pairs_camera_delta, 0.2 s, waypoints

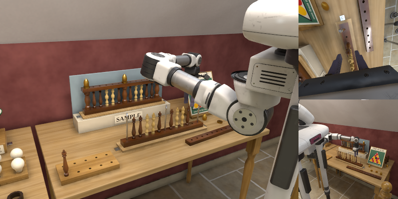R 204 16 1272, -3 93 37, 49 33 -80, 40. Base. Camera 635, 3 -93 -36

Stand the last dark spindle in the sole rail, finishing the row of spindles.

position x=-62 y=-20 z=-63 rotation rx=-0.1 ry=-0.1 rz=+0.2 | base forward=+0 left=+0 turn_left=+0.0
